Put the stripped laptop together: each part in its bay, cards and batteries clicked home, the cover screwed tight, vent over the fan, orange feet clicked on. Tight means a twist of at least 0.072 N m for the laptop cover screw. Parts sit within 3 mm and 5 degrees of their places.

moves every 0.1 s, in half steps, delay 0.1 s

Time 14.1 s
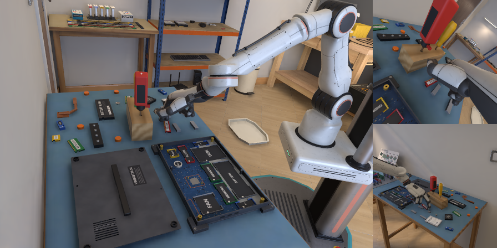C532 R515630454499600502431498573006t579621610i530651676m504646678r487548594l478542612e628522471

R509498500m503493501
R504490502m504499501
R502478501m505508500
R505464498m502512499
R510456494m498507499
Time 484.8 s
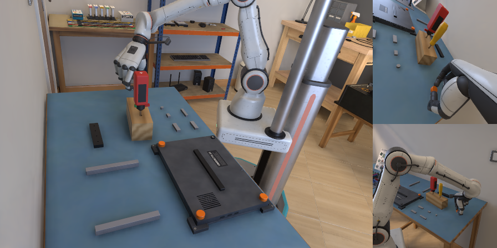C532 R466624512499600500467500406006t524547654i525585656m509563591r486560582l469558574e563517532

R594484445499482497500
R591486441499482497500
R588488437499484497500
R589490436499484497500
R585490436499484497500
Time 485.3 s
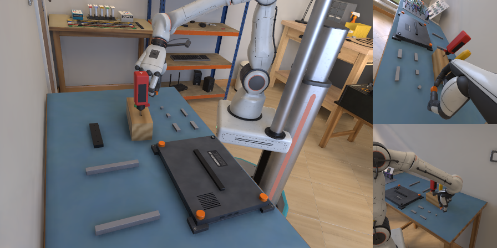C532 R490621496498600501481500402006t524547654i525585656m509563591r486560582l469558574e583511527

R584490433497484496500
R583492430497484496500
R582494428499486497500
R580496427499488497500
R578496427497490496500
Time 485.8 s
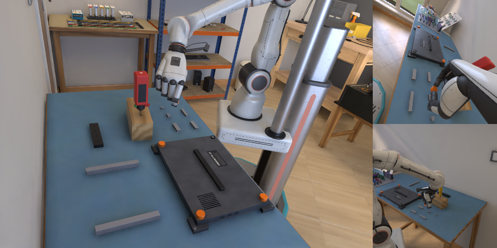C532 R512619478499600501495501400006t524547654i525585656m509563591r486560582l469558574e600510527

R579498426496494498500
R577500425
R576502422
R572504420
R569508423
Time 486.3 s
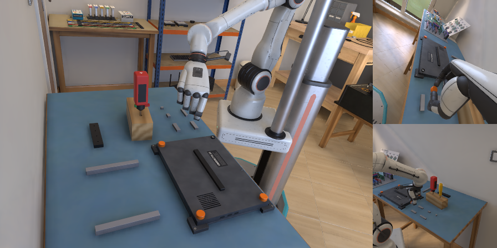C532 R532619457499600501499501400006t524547654i525585656m509563591r486560582l469558574e610512534

R562512431
R549518444
R535522457
R522520475
R509510491
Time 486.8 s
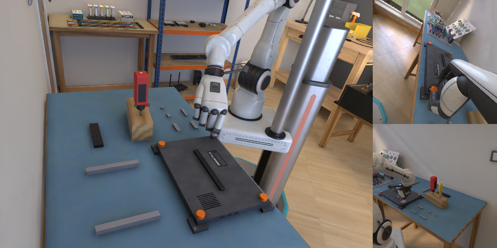C532 R545624441499600501499501400006t524547654i525585656m509563591r486560582l469558574e607512537

hold
hold
hold
hold
R500506500
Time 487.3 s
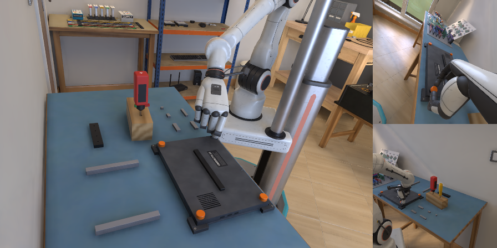C532 R546625441500600500499500400006t524547654i525585656m509563591r486560582l469558574e606512537

R500512500
R500514500
R499510502
R499508502
R499504502
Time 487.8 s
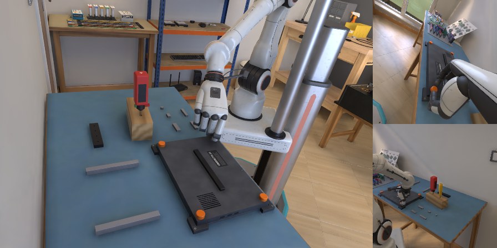C532 R545628441500600500499500400006t524547654i525585656m509563591r486560582l469558574e605511536

R500504500
R502504501
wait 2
Rt501502500
Rt500501500i500499500
Rt500499500i500501500
Rt500499500i500502500
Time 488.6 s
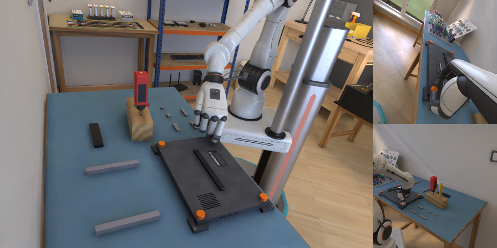C532 R545629440500600500499500400007t524546654i525585656m509563591r486560582l469558574e604511535

Rt500498500i500502500
Rt500497500i499503500
Rt500496500
R499498502t500498500i499503500m500500502r500499501l500500501
Ri500502500m500499507r500497504l501498503
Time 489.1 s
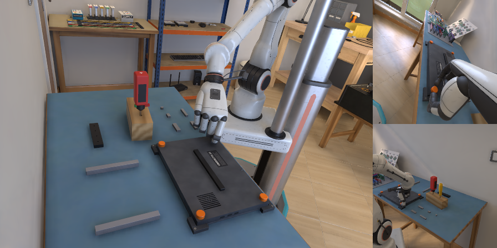C532 R546629440500600500499500400013t524542654i525589656m509563591r486560582l469558574e604511535

Rm500499508r500497504l501497504
Rm500499508r500497505l501498504
Rm500499506r500500503l501498504
Rm500500505r500500503l500500502
R499490502r500500503l500500502
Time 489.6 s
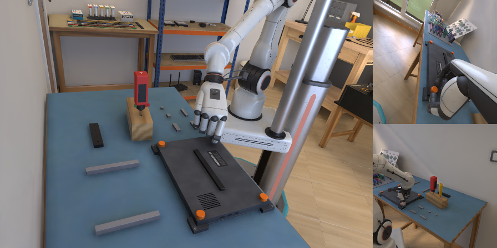C532 R545629440500600500499500400013t524542654i525591656m509562602r486556588l470555580e604511535

R499484502m499500502r500500503l501500503
R501482498r500500503l501500503
R500484491m500500501r500500503
R499488479r500501502l500501502
R500494473r500501502
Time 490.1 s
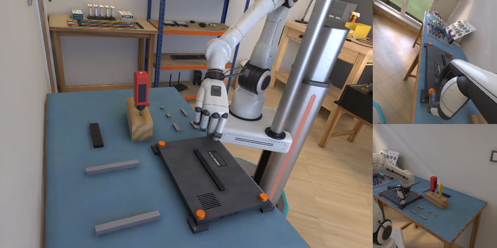C532 R545625439500600500499500400013t524542654i525591656m509562605r486556592l470555584e605511536

R501500476
R501504485
R500510496
R500512500
R501508503
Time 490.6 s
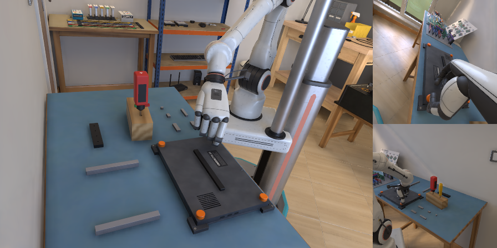C532 R545627434500600500499500400013t524542654i525591656m509562605r486557594l470556585e602511533

hold
Rt501500501
Rt501500502
R501504503
R501510503
R501518503t501500502
R501528503
